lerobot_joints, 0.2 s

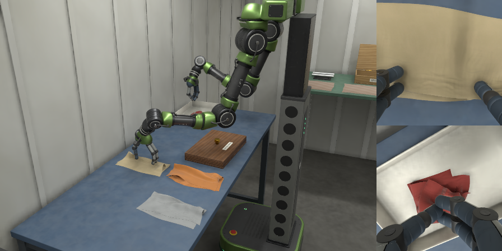R joints 0 14 106 37 -100 124, 549 -155 993, 0 -1 -100, -36 -93 1, 0, tips 0 -4 144, 12 4 146, -12 4 146. L joints 40 14 86 28 -72 134, 508 522 883, -2 0 -100, 100 -7 -2, 89, tips 0 54 146, 12 -52 147, -12 -52 147. Torso joints 698. Base. Camera -343 1837 1690, 39 -84 -38, -91 -42 -1
{"right_j1.pos": -0.3, "right_j2.pos": 13.6, "right_j3.pos": 105.6, "right_j4.pos": 36.8, "right_j5.pos": -100.1, "right_j6.pos": 124.2, "right_grip.pos": 0, "right_thumb_x.pos": 0.0, "right_thumb_y.pos": -4.2, "right_thumb_z.pos": 144.3, "right_index_x.pos": 11.5, "right_index_y.pos": 3.7, "right_index_z.pos": 146.0, "right_middle_x.pos": -11.5, "right_middle_y.pos": 3.8, "right_middle_z.pos": 146.1, "left_j1.pos": 40.4, "left_j2.pos": 14.0, "left_j3.pos": 86.3, "left_j4.pos": 27.5, "left_j5.pos": -72.2, "left_j6.pos": 133.9, "left_grip.pos": 71, "left_thumb_x.pos": 0.0, "left_thumb_y.pos": 53.8, "left_thumb_z.pos": 145.7, "left_index_x.pos": 11.5, "left_index_y.pos": -52.5, "left_index_z.pos": 146.7, "left_middle_x.pos": -11.5, "left_middle_y.pos": -52.5, "left_middle_z.pos": 146.8, "t1.pos": 698.1, "forward.pos": 0.0, "left.pos": 0.0, "turn_left.pos": 0.0}

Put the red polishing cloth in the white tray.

{"right_j1.pos": -0.3, "right_j2.pos": 13.6, "right_j3.pos": 105.6, "right_j4.pos": 36.8, "right_j5.pos": -100.1, "right_j6.pos": 124.2, "right_grip.pos": 0, "right_thumb_x.pos": 0.0, "right_thumb_y.pos": -2.6, "right_thumb_z.pos": 143.6, "right_index_x.pos": 11.5, "right_index_y.pos": 1.8, "right_index_z.pos": 145.4, "right_middle_x.pos": -11.5, "right_middle_y.pos": 2.1, "right_middle_z.pos": 145.3, "left_j1.pos": 40.4, "left_j2.pos": 13.9, "left_j3.pos": 85.5, "left_j4.pos": 27.7, "left_j5.pos": -71.4, "left_j6.pos": 133.4, "left_grip.pos": 71, "left_thumb_x.pos": 0.0, "left_thumb_y.pos": 53.6, "left_thumb_z.pos": 145.7, "left_index_x.pos": 11.5, "left_index_y.pos": -52.8, "left_index_z.pos": 146.7, "left_middle_x.pos": -11.5, "left_middle_y.pos": -52.4, "left_middle_z.pos": 146.8, "t1.pos": 698.1, "forward.pos": 0.0, "left.pos": 0.1, "turn_left.pos": 0.0}
